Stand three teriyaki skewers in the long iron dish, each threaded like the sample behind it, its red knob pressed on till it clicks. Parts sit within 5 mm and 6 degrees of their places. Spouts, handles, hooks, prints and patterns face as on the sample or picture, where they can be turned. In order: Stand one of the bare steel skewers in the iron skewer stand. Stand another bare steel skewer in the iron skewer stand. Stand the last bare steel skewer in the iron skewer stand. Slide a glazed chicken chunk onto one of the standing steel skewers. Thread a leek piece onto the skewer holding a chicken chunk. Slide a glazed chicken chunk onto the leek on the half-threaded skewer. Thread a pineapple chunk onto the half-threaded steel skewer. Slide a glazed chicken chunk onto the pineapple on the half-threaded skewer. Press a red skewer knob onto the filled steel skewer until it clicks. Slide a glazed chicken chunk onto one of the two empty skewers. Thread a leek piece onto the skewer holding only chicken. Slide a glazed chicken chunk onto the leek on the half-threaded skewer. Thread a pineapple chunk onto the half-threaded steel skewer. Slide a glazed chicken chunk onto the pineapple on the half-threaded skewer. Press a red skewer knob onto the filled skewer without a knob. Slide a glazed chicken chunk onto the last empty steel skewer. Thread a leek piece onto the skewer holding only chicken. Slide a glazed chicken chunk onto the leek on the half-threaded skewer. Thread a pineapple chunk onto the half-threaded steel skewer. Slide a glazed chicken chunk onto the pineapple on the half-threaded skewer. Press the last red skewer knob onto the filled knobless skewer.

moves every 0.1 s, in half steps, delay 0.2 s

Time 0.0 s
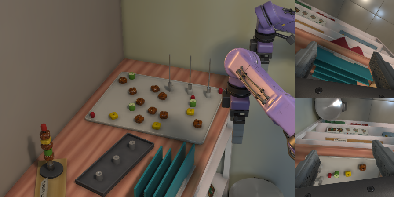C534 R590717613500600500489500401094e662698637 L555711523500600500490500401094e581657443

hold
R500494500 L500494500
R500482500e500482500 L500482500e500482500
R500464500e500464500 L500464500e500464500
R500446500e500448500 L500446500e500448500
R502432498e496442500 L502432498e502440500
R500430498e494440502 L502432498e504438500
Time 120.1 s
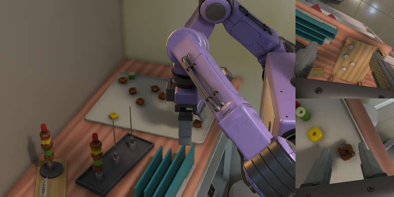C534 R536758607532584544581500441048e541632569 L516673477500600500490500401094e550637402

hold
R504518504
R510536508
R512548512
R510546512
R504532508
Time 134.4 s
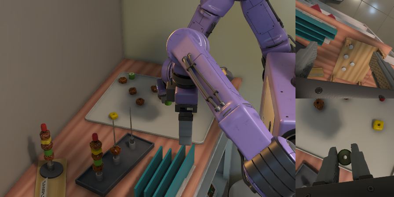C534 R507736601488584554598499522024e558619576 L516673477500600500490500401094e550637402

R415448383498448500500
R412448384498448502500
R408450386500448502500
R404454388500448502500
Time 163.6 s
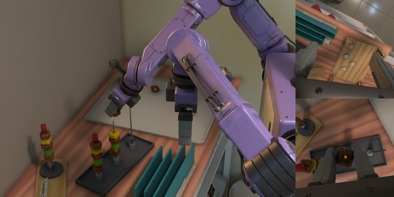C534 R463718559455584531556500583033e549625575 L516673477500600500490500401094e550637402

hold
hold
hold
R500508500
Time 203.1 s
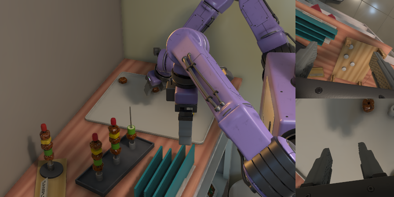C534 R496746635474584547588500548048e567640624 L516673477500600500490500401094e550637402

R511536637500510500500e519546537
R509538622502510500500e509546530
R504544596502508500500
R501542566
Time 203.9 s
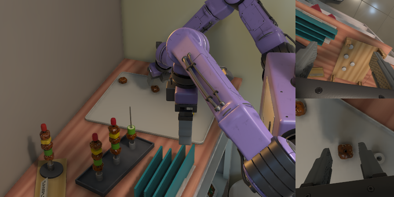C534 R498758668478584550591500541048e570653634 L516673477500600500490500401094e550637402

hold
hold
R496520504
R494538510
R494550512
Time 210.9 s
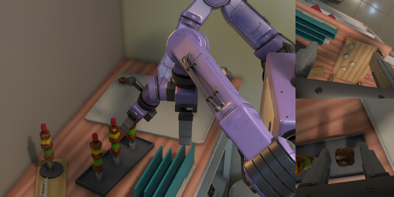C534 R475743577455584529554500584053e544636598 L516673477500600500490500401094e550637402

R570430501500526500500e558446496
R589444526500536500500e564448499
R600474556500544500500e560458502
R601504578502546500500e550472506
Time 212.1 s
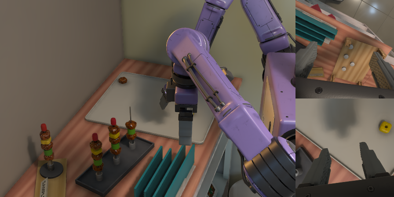C534 R512741603478584550592501539053e562624601 L516673477500600500490500401094e550637402

R580558595500546498500
R573560589502544500500e481532533
R555558570502538500500e475538533
R536554551502530500500
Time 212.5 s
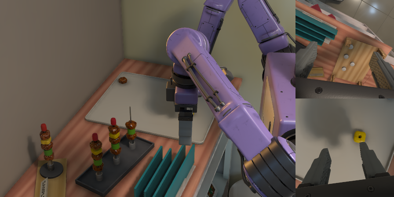C534 R525750618492584553599500515053e561627605 L516673477500600500490500401094e550637402

R519538531500520500500
hold
R502508504500504500500
hold
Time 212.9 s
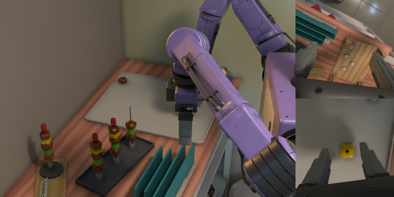C534 R531758626501584554600500499053e557633609 L516673477500600500490500401094e550637402

hold
hold
R502518506500500500492
R502536510
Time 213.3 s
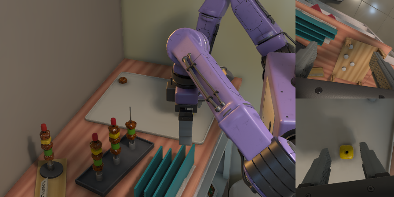C534 R531758626501584554600500498053e556633610 L516673477500600500490500401094e550637402

R503548514
R501546514
R500532510
hold
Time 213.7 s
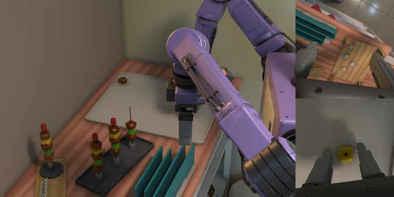C534 R531763628501584554600500498045e553637611 L516673477500600500490500401094e550637402

hold
hold
hold
hold
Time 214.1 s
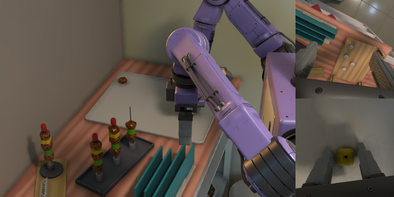C534 R531766629501584554600500498045e551640612 L516673477500600500490500401094e550637402

R500500500500500500482
hold
hold
hold
R500496500
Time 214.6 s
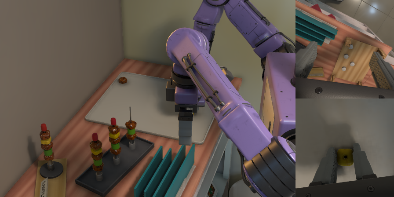C534 R531766629501584554600500498030e551640612 L516673477500600500490500401094e550637402

R500482500500500500496
R498464498500498500500e526472495
R486440487500494500500e537454485
R471422471500488500500e543444476
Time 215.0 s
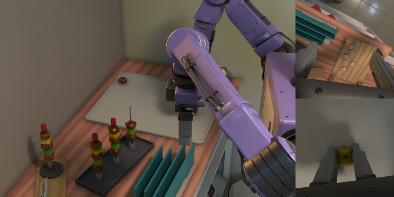C534 R531765629501584554600500498029e551639612 L516673477500600500490500401094e550637402

R448412452500482500500e539442464
R431412435500478498500e532450459
R419416427500474498500e524460459
R413418421500472500500e517468465
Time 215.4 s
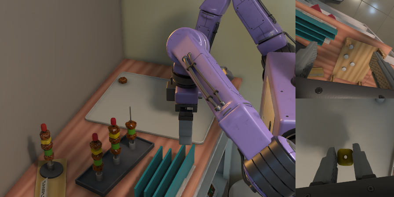C534 R526753624497584554600500505029e557631609 L517673477500600500490500401094e550637402

R409422418500468500500e515474471
R407424416500464500500e511480474
R407426414500460500500e507486480
R407428414500458500500e505490486
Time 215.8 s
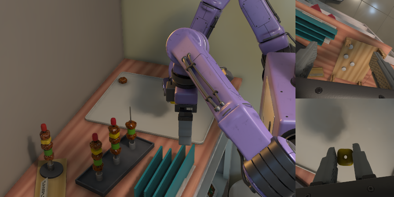C534 R510739610488584553597500523029e561625601 L516673477500600500490500401094e550637402

R407432416500454500500
R411436418500454500500
R413440423498452502500
R417444425498452502500
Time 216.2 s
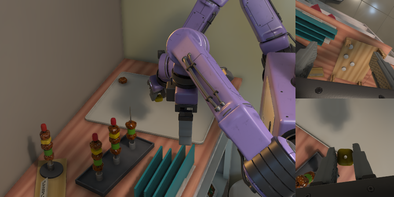C534 R498729598478584550591499542029e561623600 L516673477500600500490500401094e550637402

R419450425498452502500
R423460427500454502500e480516507
R431476435500458500500e474520505
R442490448500466500500e474520505
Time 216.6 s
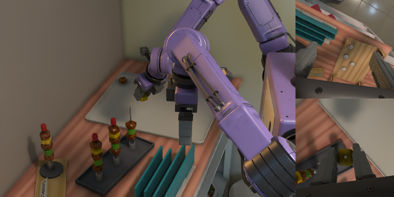C534 R484721586465584542577500564029e560624599 L516673477500600500490500401094e550637402

R461498466500476500500
hold
hold
hold
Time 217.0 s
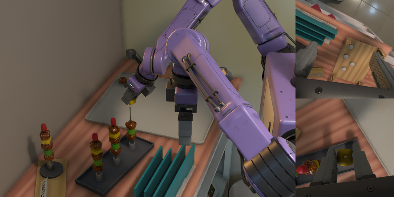C534 R476719578459584535564499577029e556627600 L516673477500600500490500401094e550637402

hold
hold
R500508498
R500516498
R500522498
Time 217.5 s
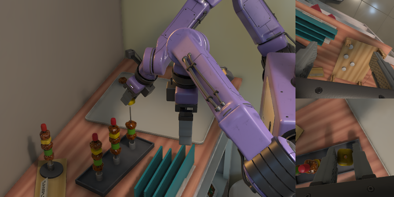C534 R475719578458584534563500578029e556627600 L516673477500600500490500401094e550637402

R500526500
R500536500
R500548500
R500564500
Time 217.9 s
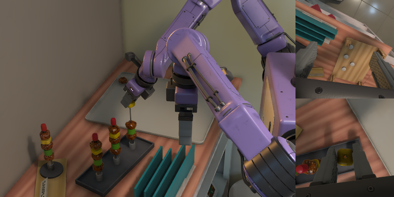C534 R475721578458584535563500578029e554628599 L516673477500600500490500401094e550637402

R500578500e460528490
R500576502498500500500
R500566502
R500544502
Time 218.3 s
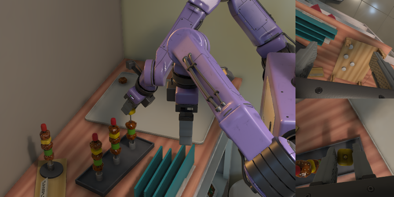C534 R475731577458584535563499578029e549631597 L517673477500600500490500401094e550637402

hold
hold
R502506500
hold
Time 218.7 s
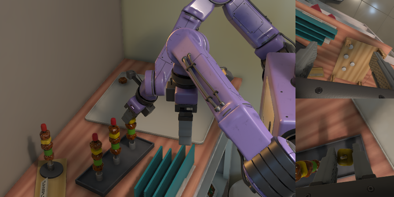C534 R475738578458584534563500578029e546633596 L516673477500600500490500401094e550637402

hold
R500506502500500498519
hold
R498504502500500500500
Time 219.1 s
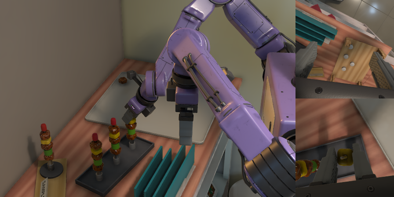C534 R475738578457584534563500578030e546633596 L517673477500600500490500401094e550637402

hold
R502496498
R512488488
R527478481
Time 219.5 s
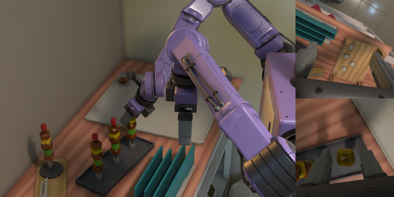C534 R475739578458584534563500578048e546634596 L516673477500600500490500401094e550637402

R547464476500502500500
R567456483500504500500
R579462521500508500500e561462524
R579478569500510500500e570474553
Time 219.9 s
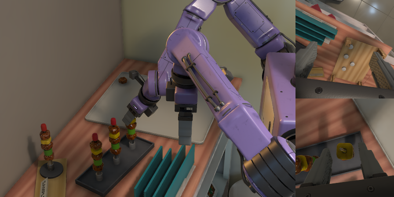C534 R479735575458584534563500577048e550629595 L516673477500600500490500401094e550637402

R560498612500514500500e563494575
R533512635500514498500e553510580
R506522644500514498500e539524578
R488526646500514498500e527532571
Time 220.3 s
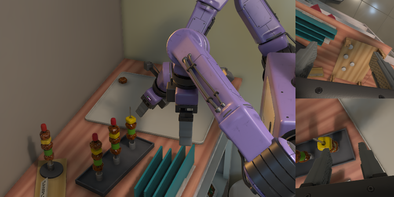C534 R491731585459584537567501574048e560627604 L517673476500600500490500401094e550637402

R476528645502512500500e518538563
R468528645502512500500e510542556
R464530645502512500500e502546552
R460530645500514500500e496548546
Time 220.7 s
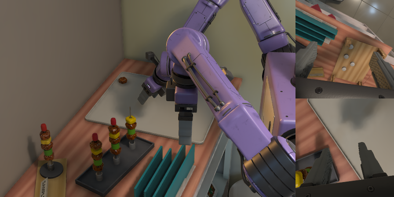C534 R489735608462584539572500569048e564632615 L516673477500600500490500401094e550637402

R458532642500514500500e490550542
R456532642502514500500e485554535
R454532640502514500500e479558533
R452532640502512500500
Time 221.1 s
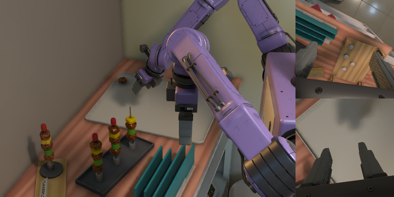C534 R483739627465584541577500564048e564638621 L516673477500600500490500401094e550637402

R452532640502512502500
R452534640502512502500
R452534640500514502500
R453534638500514500500e455590514
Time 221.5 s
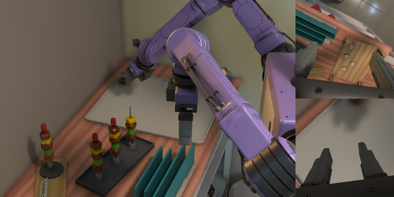C534 R476745649469584544581500559048e560647625 L516673477500600500490500401094e550637402

R453538634500512502500
R455542624502512502500
R464546601502510502500
R473546571502508502500
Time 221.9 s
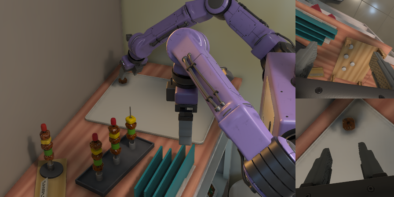C534 R468751673472584546585500552048e551664628 L516673477500600500490500401094e550637402

R482536539
hold
hold
hold
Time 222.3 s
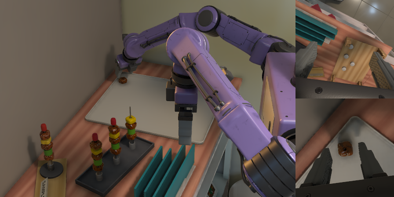C534 R464757684474584547588500548048e546674626 L516673477500600500490500401094e550637402

R500500500500500500500
hold
hold
R498518506
R494536510
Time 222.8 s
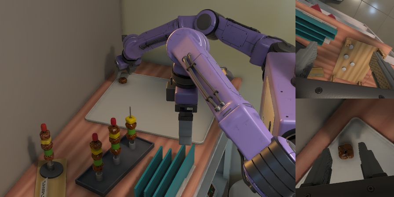C534 R463758685474584548588500548048e546676625 L516673477500600500490500401094e550637402

R491548514
R492548512
R496534508
hold
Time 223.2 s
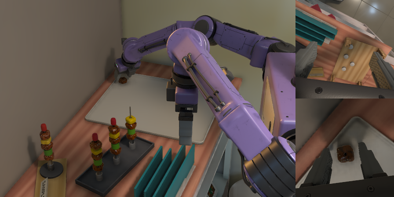C534 R462764687474584548588500548048e543683623 L516673477500600500490500401094e550637402

hold
R500500500
hold
hold
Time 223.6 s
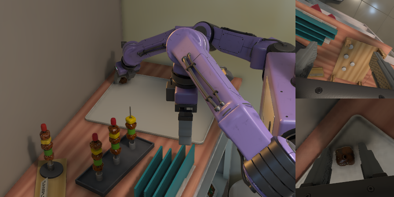C534 R462767687474584548588500548048e543685623 L516673477500600500490500401094e550637402

hold
R500500500500500500483
hold
hold
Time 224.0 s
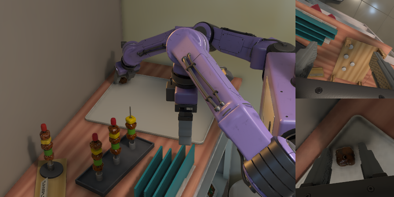C534 R462767687474584548588500548040e542685623 L516673477500600500490500401094e550637402

hold
R500496500500500500496
R500480498500500500496
R500460494500498500500
R503438472500494500500
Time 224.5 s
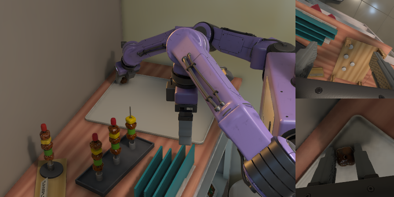C534 R462767687474584548588500548034e542686623 L516673477500600500490500401094e550637402

R506424444500490500500
R511420412500488500500e545386522
R514424388500486500500e547388514
R517430375498484500500
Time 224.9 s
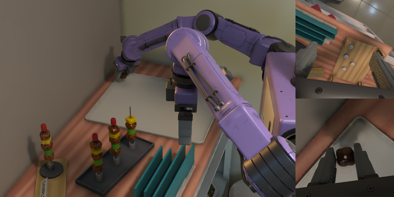C534 R462756681471584547585500552034e547671626 L516673477500600500490500401094e550637402

R517436367498482498500
R519440365498482498500
R518442361500482498500
R518442361500484498500e527428477
